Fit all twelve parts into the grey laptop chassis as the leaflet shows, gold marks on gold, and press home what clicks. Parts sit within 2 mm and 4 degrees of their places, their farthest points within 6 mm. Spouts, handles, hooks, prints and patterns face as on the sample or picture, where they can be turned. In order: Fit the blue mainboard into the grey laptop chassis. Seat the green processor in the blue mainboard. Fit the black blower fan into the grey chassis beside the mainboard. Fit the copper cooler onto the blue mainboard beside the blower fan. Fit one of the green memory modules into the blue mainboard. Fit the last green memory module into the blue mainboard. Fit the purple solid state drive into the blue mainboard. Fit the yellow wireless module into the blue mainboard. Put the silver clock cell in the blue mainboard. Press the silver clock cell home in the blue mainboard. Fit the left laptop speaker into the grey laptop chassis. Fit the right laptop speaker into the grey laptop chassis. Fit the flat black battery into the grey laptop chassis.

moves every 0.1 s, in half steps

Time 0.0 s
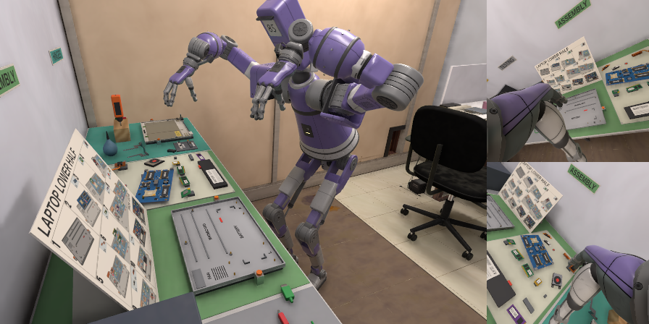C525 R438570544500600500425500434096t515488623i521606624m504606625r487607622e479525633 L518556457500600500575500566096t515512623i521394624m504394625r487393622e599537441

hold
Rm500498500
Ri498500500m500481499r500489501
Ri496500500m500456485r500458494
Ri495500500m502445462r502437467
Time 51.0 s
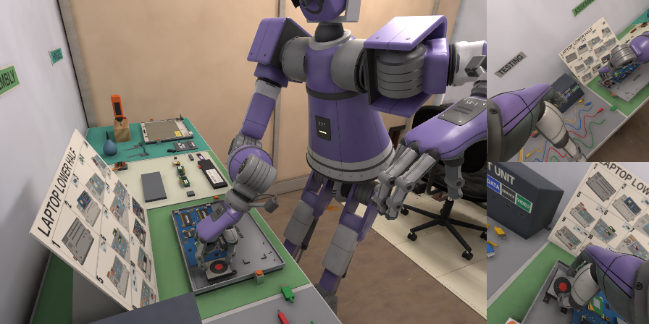C525 R484623377501600493407499464024t515522624i516577625m507545563r490543556e501591463 L559553335500600500598500519096t515512623i521394624m504394625r487393622e649507370

R502510501
R500510500
R498510499i500495499m500500499
R496508499
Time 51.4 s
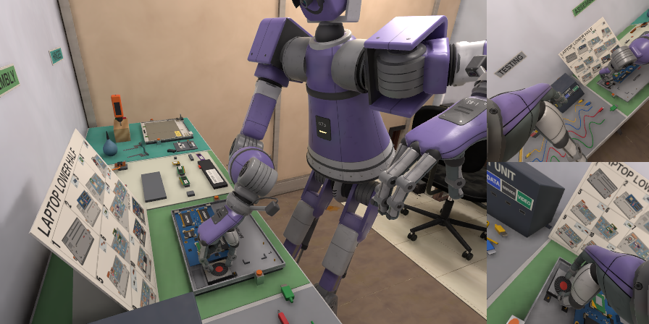C525 R485624377502600493407499464017t515524624i516567624m507545563r490543556e501591463 L559553335500600500598500519096t515512623i521394624m504394625r487393622e649507370

R496506499
hold
hold
R498500499
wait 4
Ri500501500
Rt501500500i499506501m500499504r500499502
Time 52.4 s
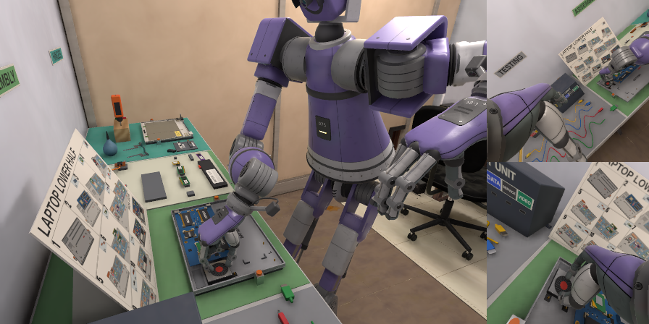C525 R485625377501600493407499464016t515524624i516567624m507545563r490543556e502591463 L559553335500600500598500519096t515512623i521394624m504394625r487393622e649507370

Rt500490501i499513502m500500507r500499505
Rt500484501i499517502m500499510r500498509
Ri499515501r500498507
Ri500512500m499500505r500499505
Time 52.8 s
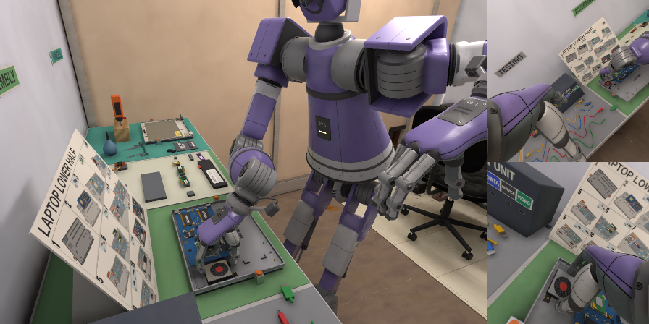C525 R485625377501600493406499465039t515510625i515585626m507543573r490540565e502591463 L559553335500600500598500519096t515512623i521394624m504394625r487393622e649507370

Ri500503500
Ri500499500m500500501
hold
R500498500
R500496500
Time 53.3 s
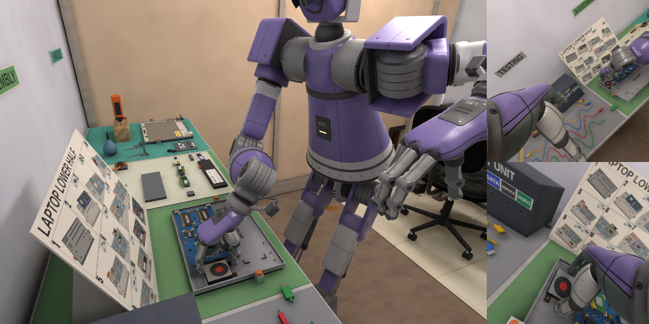C525 R485624377501600493406499465041t515508625i515586626m506544574r490540566e502591463 L559553335500600500598500519096t515512623i521394624m504394625r487393622e649507370

R500492500
R500486500
R502478501
R502474501
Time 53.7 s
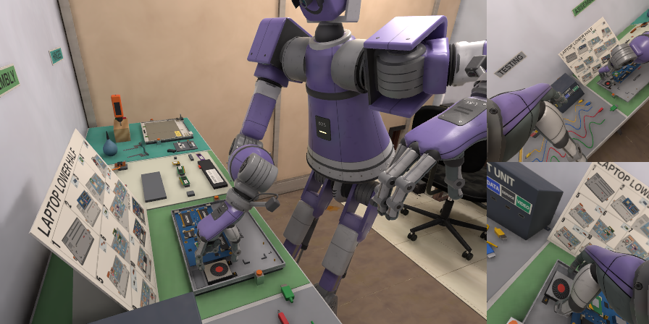C525 R485621377501600493407499465041t515508625i515586626m506544574r490540566e501591463 L559553335500600500598500519096t515512623i521394624m504394625r487393622e649507370

R500472500
R500476500
R500486500
R500496500
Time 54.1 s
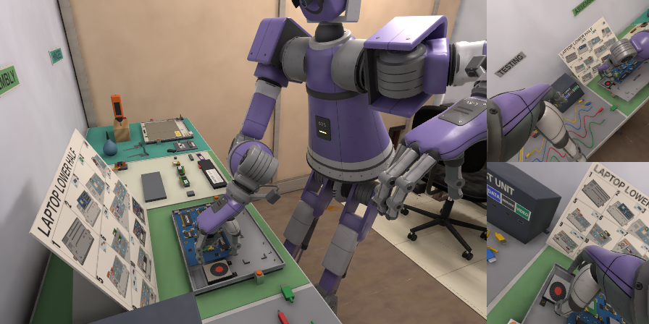C525 R485617377501600493406499465041t515508625i515586626m506544574r490540566e501590462 L559553335500600500598500519096t515512623i521394624m504394625r487393622e649507370

hold
hold
Ri500501500
Rt500503500i500497500
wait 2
Rt500502500
Rt500499500
Rt500501500i500498500
Rt500506499i501493499m500500498r500500498
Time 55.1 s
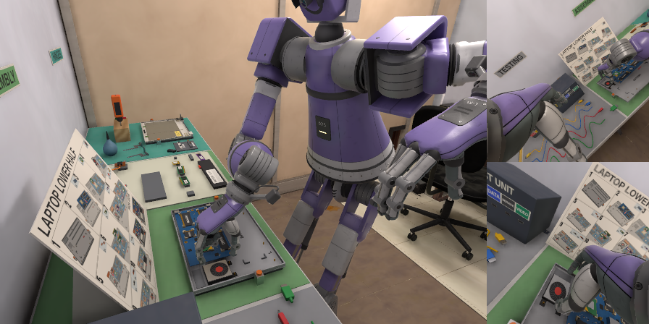C525 R485617377501600493406499465037t515511625i515582626m506544574r490540566e501590462 L559553335500600500598500519096t515512623i521394624m504394625r487393622e649507370

R500498500t500499500i500500499m500500499r500500499
R500494500t500499500i500502500m500500501r500500501
R500488500m500500501r500500501
R500482500
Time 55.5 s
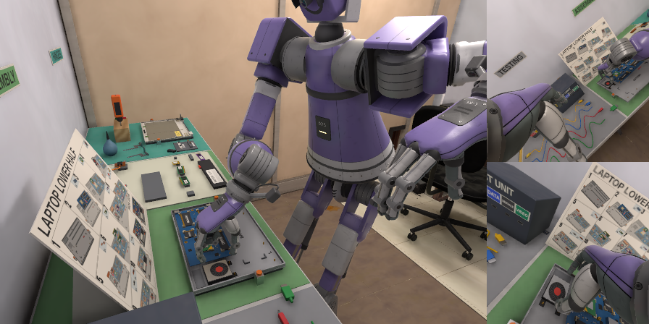C525 R485616377501600493406499465036t515512624i515582625m506544574r490540566e501590461 L559553335500600500598500519096t515512623i521394624m504394625r487393622e649507370

R500478500
R500476500
R500476500
R500480500
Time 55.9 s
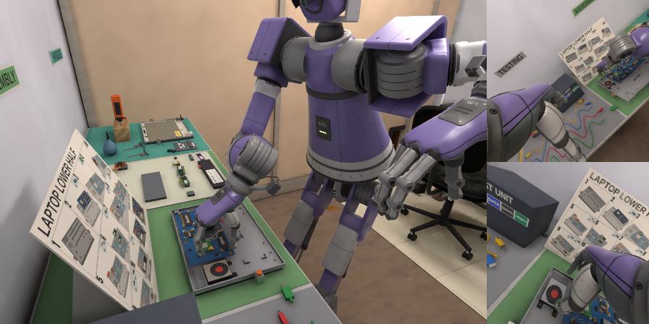C525 R485611377501600493406499465036t515512624i515582626m506544574r490540566e500589460 L559553335500600500598500519096t515512623i521394624m504394625r487393622e649507370

hold
hold
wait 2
Rt500496501i501505501m499500507
Rt500488501i504513501m499507527
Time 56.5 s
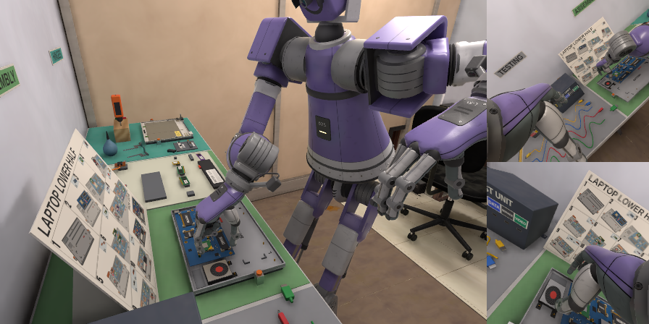C525 R485610377501600493406499465036t515511625i515583626m506544574r490540566e500589460 L559553335500600500598500519096t515512623i521394624m504394625r487393622e649507370

Rt500485500i505516500m499533545
Rt500483499i504517498m501556542
Rt500487498i503510498m503549523
Rt500492498i504506499m500531506
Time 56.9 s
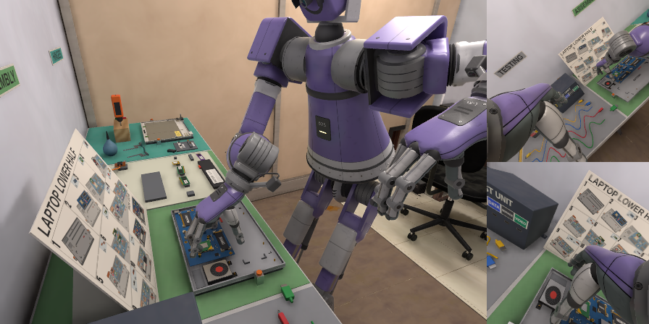C525 R485610377501600493406499465092t515491624i521604625m506592626r490540566e500589460 L559553335500600500598500519096t515512623i521394624m504394625r487393622e649507370

Rm500514499
hold
B499499500
B493493500
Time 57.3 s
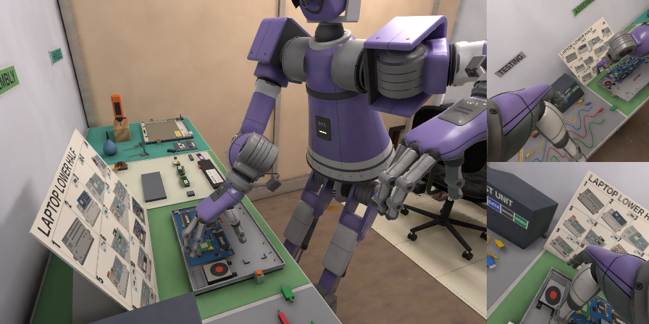C525 R485610377501600493406499465096t515488623i524604625m506606625r490540566e500589460 L559553335500600500598500519096t515512623i521394624m504394625r487393622e649507370

R500500500 B484486500
B478481500
B480482500
B488489500
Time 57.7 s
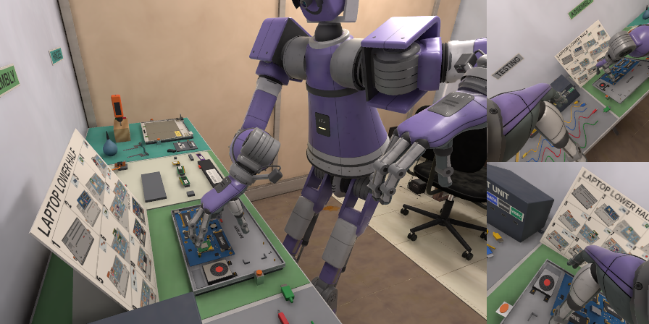C525 R487610387501600493406499465096t515488623i524604625m506606625r490540566e502589469 L561553345500600500598500519096t515512623i521394624m504394625r487393622e651507380

hold
hold
hold
hold
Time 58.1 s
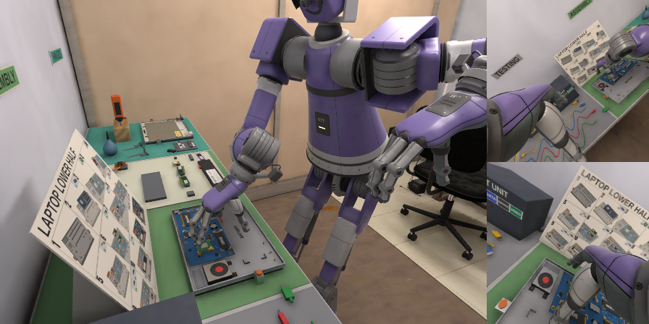C525 R487610387501600493406499465096t515488623i524604625m506606625r490540566e502589470 L561553345500600500598500519096t515512623i521394624m504394625r487393622e651507381

hold
hold
hold
R492500516t500504501i500496500m500495500
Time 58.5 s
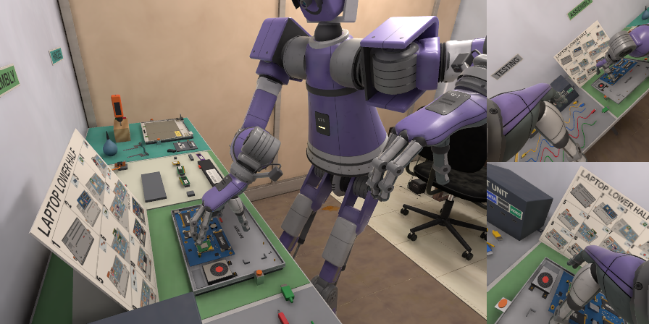C525 R487610387501600493406499465096t515488623i524604625m506606625r490540566e502589470 L561553346500600500598500519096t515512623i521394624m504394625r487393622e651507381

R481500536t500510501i500490500m500489500
R466502560500502500500t500512501i500490500m500487500
R456502576502504501500t500513500i500493499m500488500
R447502589t500512500i500492499m500488500e469510580
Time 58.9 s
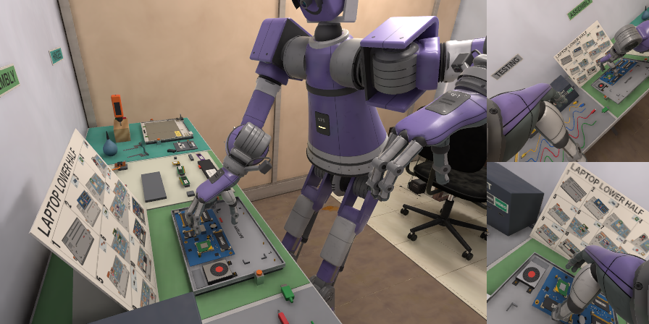C525 R481610398501600493406499466077t515501624i524592626m506593625r490540566e499591480 L561553346500600500598500519096t515512623i521394624m504394625r487393622e651507381

R443502596503502499500t500513500i500489500m500488500e466504590
R438502597503502499500t500507500i500490500m500495500e469500593
R439502595502504501500t500505500i500495500m500496500e474496591
R437504594i500499500e477490594
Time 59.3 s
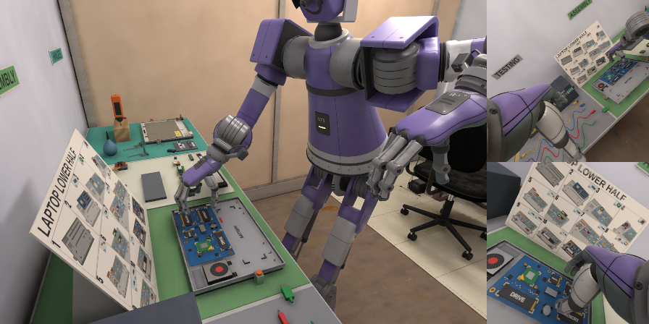C525 R469610418501600494405499467055t515512624i524581625m506583625r490540566e493591498 L561553346500600500598500519096t515512623i521394624m504394625r487393622e651507381

R434504596502502501500t500507500i500498500m500495500r500500498e479484595
R432504595502502501500t500501500i500499500m500499500r501500500e482478593
R431504594503504499500r500500501e484472592
R430502590502504501500r500500501e486466586
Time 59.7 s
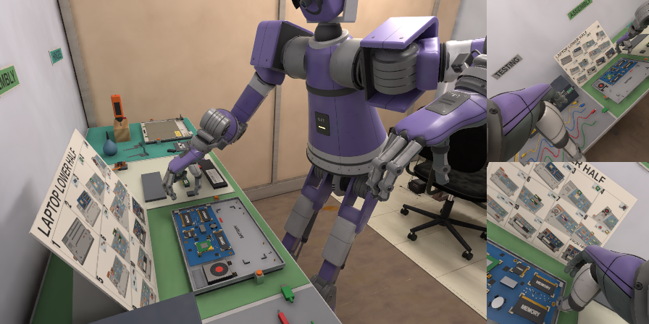C525 R455611437501600495405499469050t515515624i524580625m506580625r490540566e489587518 L561553346500600500598500519096t515512623i521394624m504394625r487393622e651507381

R430504590502504501500
R431506588
R426504588502502501500
R427504587502502501500
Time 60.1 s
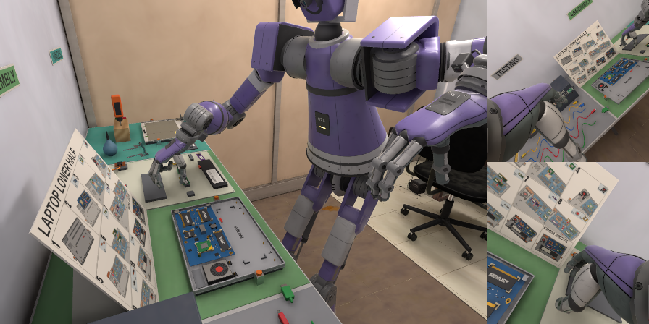C525 R440612455501600496404500471052t515514624i524580625m506581625r490540566e487579535 L561553346500600500598500519096t515512623i521394624m504394625r487393622e651507381

R424504588502504501500
R425506586
R421506585502504501500e492452548
R422506583
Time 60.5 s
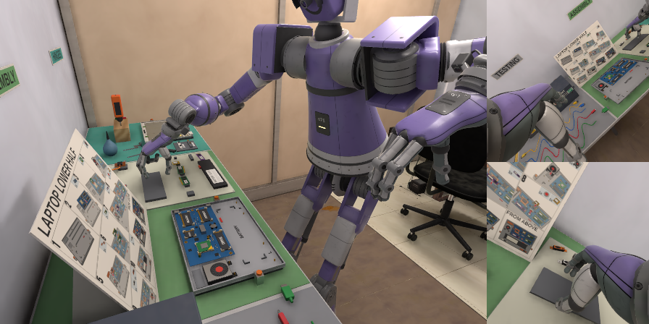C525 R426613471501600497404500472052t515514624i524580625m506581625r490540566e486570546 L561553346500600500598500519096t515512623i521394624m504394625r487393622e651507381

R420506582502502501500
R420506582502502501500
R419506579502504501500
R420508578
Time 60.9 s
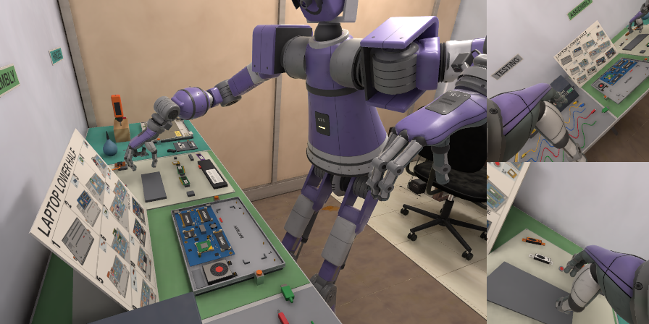C525 R408614489501600498403500474052t515514624i524580625m506581625r490540566e484562551 L561553346500600500598500519096t515512623i521394624m504394625r487393622e651507381

R417510579502504501500
R415510578
R414512576502502501500
R415514574502502501500
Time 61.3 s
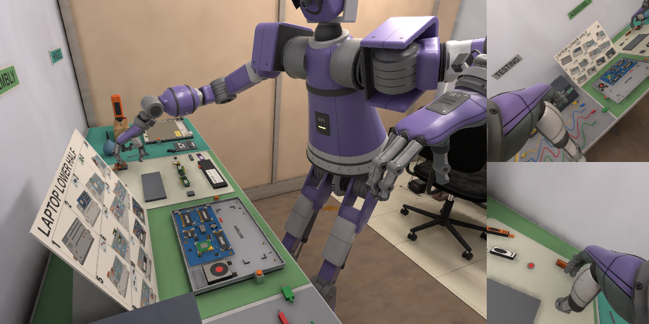C525 R390616505501600499403501476052t515514624i524580625m506581625r490540566e479560547 L561553346500600500598500519096t515512623i521394624m504394625r487393622e651507381

R415516572502504501500
R427520561
R443522546
R465520526
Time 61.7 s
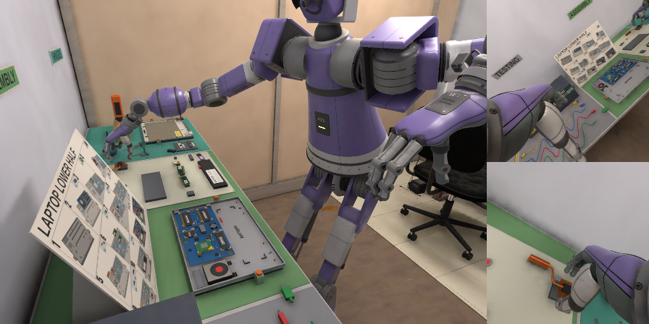C525 R375620518501600499403501478052t515514624i524580625m506581625r490540566e470560536 L561553346500600500598500519096t515512623i521394624m504394625r487393622e651507381

R483514511
R495510502
hold
R500502500
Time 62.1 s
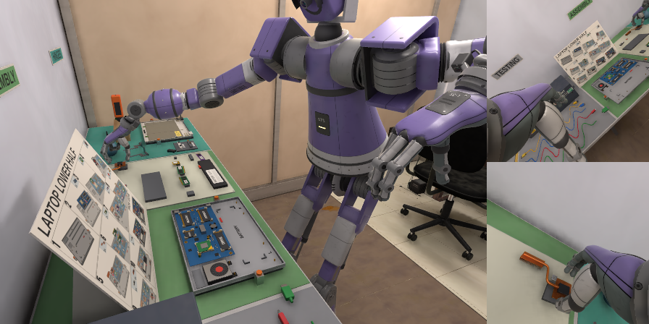C525 R373622520501600500403501478052t515514624i524580625m506581625r490540566e468560532 L561553346500600500598500519096t515512623i521394624m504394625r487393622e651507381

hold
hold
R502508494t500505500i500495500m500495500
R503518491
R503522491t500505500i500495500m500495500
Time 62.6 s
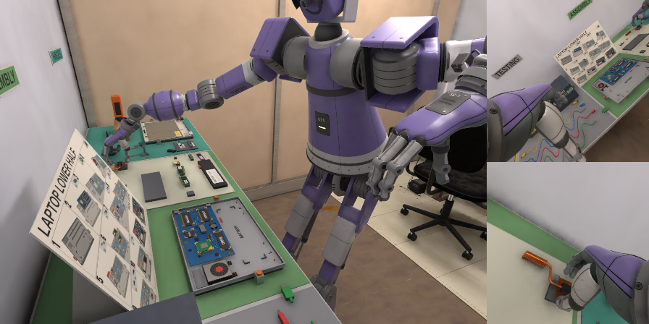C525 R373624519501600500403501478043t515517624i524576625m506576625r490540566e468560532 L561553346500600500598500519096t515512623i521394624m504394625r487393622e651507381

R500518494t500504500i500495500m500495500
R499512497500498500500t500504500i500495500m500495500
R501508498t500504500i500495500m500495500
R500504500t500499500i500495500m500495500
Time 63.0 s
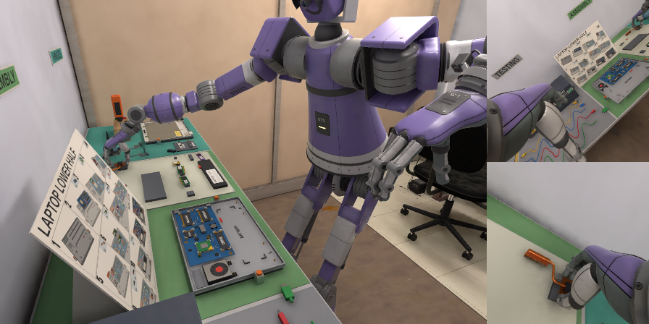C525 R373626518501600500403501477036t515520625i524571626m506571625r490540566e468561530 L561553346500600500598500519096t515512623i521394624m504394625r487393622e651507381

Rt500501500i500499500m500499500
Rt500508499i500497499m500498499r500500499
Rr500500497
Rt500509498i500497499m500497499
R500502500t500509498i500496499m500496499r500500497
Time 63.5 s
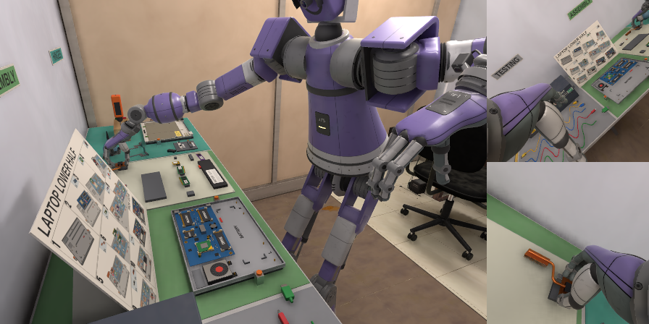C525 R373626518501600500403501477034t515520624i524569625m506570625r490540564e468561530 L561553346500600500598500519096t515512623i521394624m504394625r487393622e651507381

Rt500510498r500501498
Rt500512498i499495499m500496499r500501498
R500500500t501513498m500495499r500501498
Rt501514497i499495499r500501498
Rt501515497m499494498r500501498
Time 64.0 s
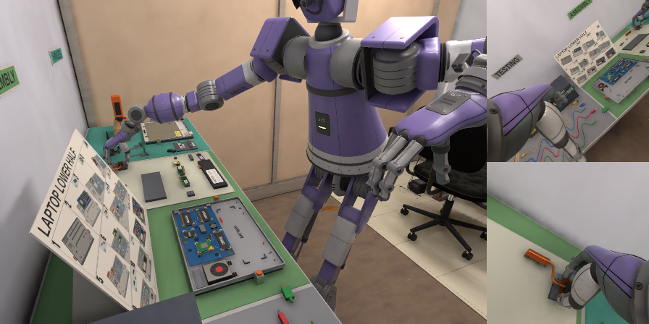C525 R374626518501600500403501477031t515521624i523566624m507569625r490541561e468561530 L561553346500600500598500519096t515512623i521394624m504394625r487393622e651507381

Rt501516497i500496499r500500498
Rt501517496i500495499m500494498r500500498
Rt501518496
hold
Rt501520495i499494499m499493498r500501499
R498500499
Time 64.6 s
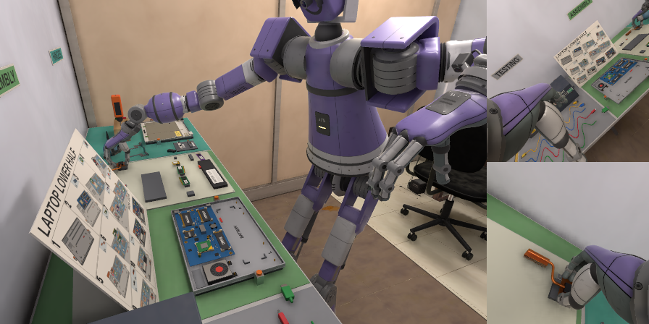C525 R374626518501600500403501477029t515522624i523565625m506567624r490543557e468561530 L561553346500600500598500519096t515512623i521394624m504394625r487393622e651507381

hold
Rr500500499
hold
hold
R496494499
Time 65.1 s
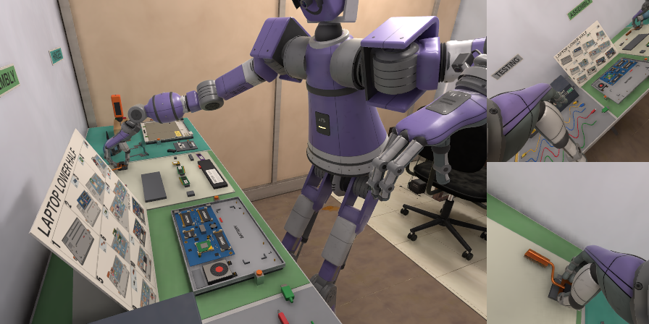C525 R374626518501600500403501477027t515522624i523564625m506566624r490543556e468561530 L561553346500600500598500519096t515512623i521394624m504394625r487393622e651507381

R497488497
R506478494
R523472489
R547468476
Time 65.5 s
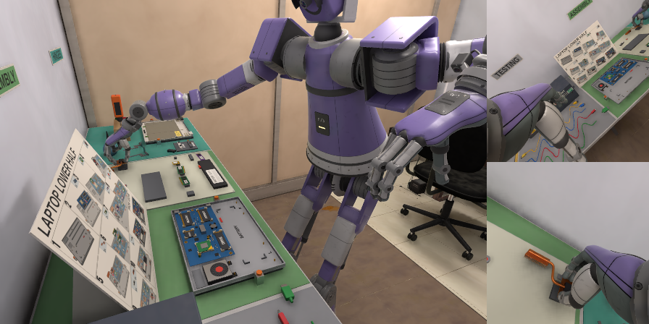C525 R376622517501600500403501477027t515525624i523565625m506568624r490543556e470561535 L561553346500600500598500519096t515512623i521394624m504394625r487393622e651507381

R567470460500500500500
R584476447
R590480443
R596482439
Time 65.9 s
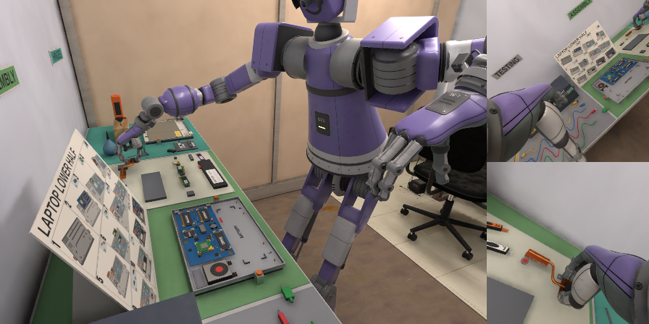C525 R393617506500600501403500477027t515525624i523565625m506568625r490543556e480560549 L561553346500600500598500519096t515512623i521394624m504394625r487393622e651507381

R594484438
R591488435
R587490433e519504513
R586490431
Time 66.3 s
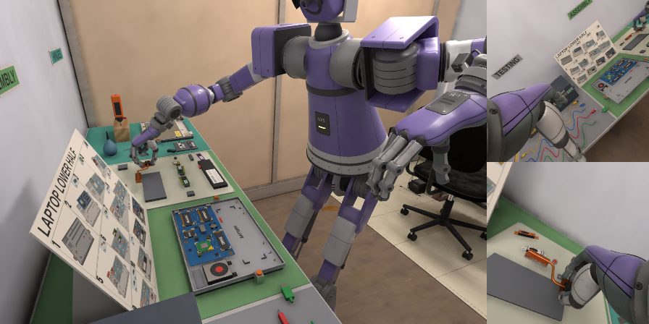C525 R412614493500600501403500477027t515525624i523565625m506568625r490543556e485559555 L561553346500600500598500519096t515512623i521394624m504394625r487393622e651507381

R587492429
R585494426
R582494423
R581496421
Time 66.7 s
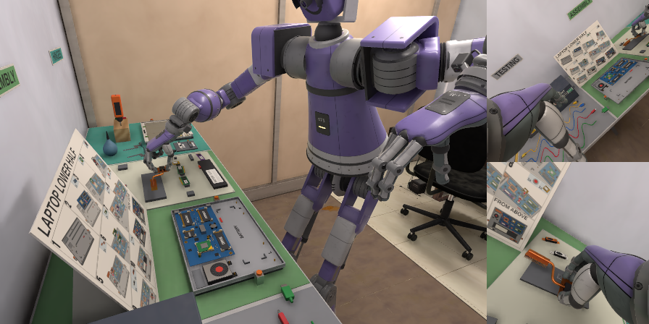C525 R430613478500600501403500477027t515525624i523565625m506568625r490543556e488566552 L561553346500600500598500519096t515512623i521394624m504394625r487393622e651507381

R578496417
R574496418
R571496415
R569498412
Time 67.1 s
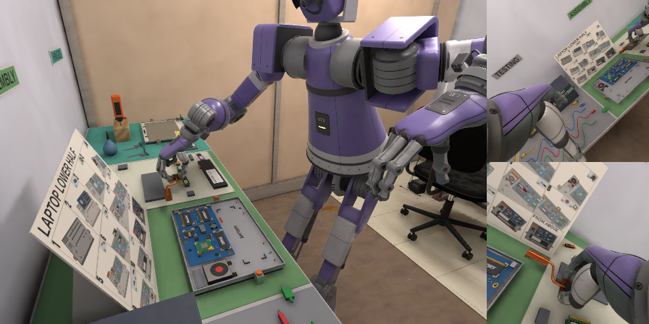C525 R445613461500600501403500477027t515525624i523565625m506568625r490543556e489577540 L561553346500600500598500519096t515512623i521394624m504394625r487393622e651507381

R566500409
R562500408e502546410
R560500402e504540404
R555502405e507532403
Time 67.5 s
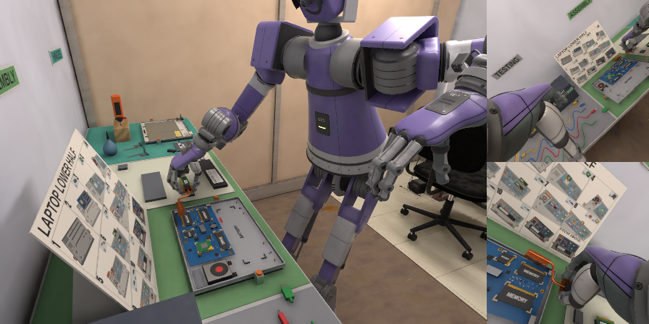C525 R458613442500600501403501477027t515525624i523565625m506568625r490543556e490587521 L561553346500600500598500519096t515512623i521394624m504394625r487393622e651507381

R552504402498500499500e512528400
R548506400e513522398
R544504399e515514399
R540506398e516504400
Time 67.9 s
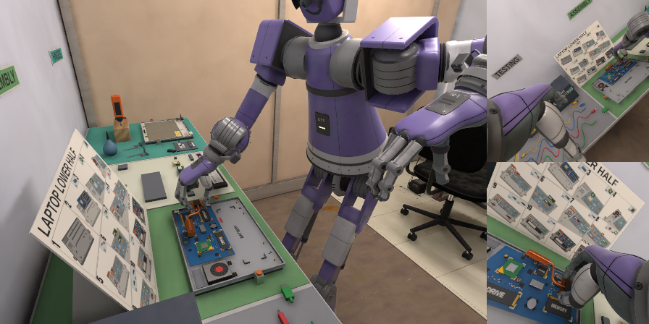C525 R467614421501600500403501477027t515525624i523565625m506568625r490543556e492592500 L561553346500600500598500519096t515512623i521394624m504394625r487393622e651508381

R537508394
R531512394
R528514396
R521516410497500501500
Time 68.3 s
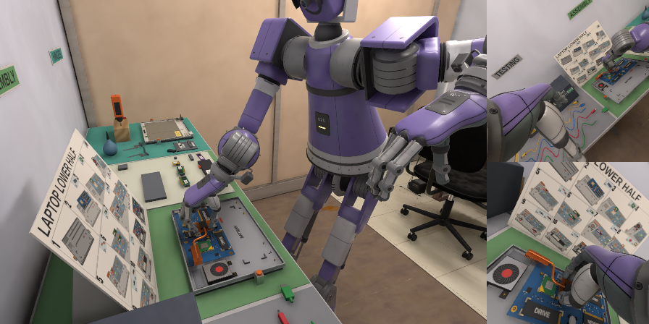C525 R473616402501600500403501477027t515525624i523565625m506568625r490543556e497590480 L561553346500600500598500519096t515512623i521394624m504394625r487393622e651507381

R513518433
R506518458
R503514480
R500508494
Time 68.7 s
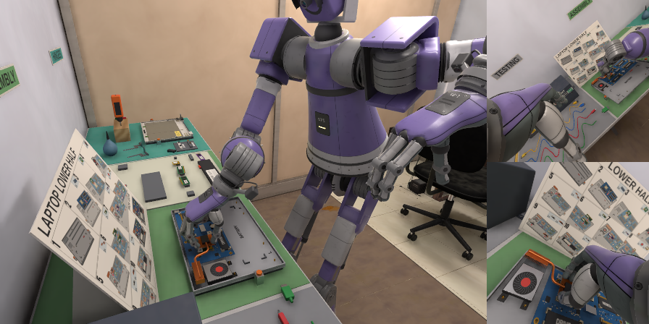C525 R475620391500600500403500477027t515525624i523565625m506568625r490543556e500588471 L561553346500600500598500519096t515512623i521394624m504394625r487393622e651507381

hold
hold
hold
hold
R498504506497496501500
